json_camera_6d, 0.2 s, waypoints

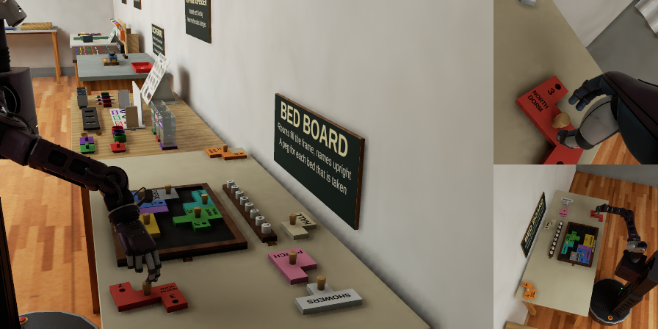R -213 228 1144, 0 95 32, 62 25 -74, 37, tips 13 14 104, 20 64 105, 5 64 105, -8 34 55, -18 33 50. Base. Camera 641, 0 -95 -32
{"arm": {"position": [-0.213, 0.228, 1.144], "rotation": [0.781, -0.200, 0.592, 0.625, 0.249, -0.740], "gripper": 0.037, "thumb": [0.013, 0.014, 0.104], "index": [0.020, 0.064, 0.105], "middle": [0.005, 0.064, 0.105], "ring": [-0.008, 0.034, 0.055], "little": [-0.018, 0.033, 0.050]}, "base": [0.000, 0.000, 0.000]}

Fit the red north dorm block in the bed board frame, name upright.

{"arm": {"position": [-0.212, 0.244, 1.152], "rotation": [0.780, -0.199, 0.593, 0.626, 0.250, -0.739], "gripper": 0.030, "thumb": [0.012, 0.018, 0.104], "index": [0.020, 0.059, 0.105], "middle": [0.005, 0.059, 0.105], "ring": [-0.008, 0.034, 0.055], "little": [-0.017, 0.033, 0.050]}, "base": [0.000, 0.000, 0.000]}
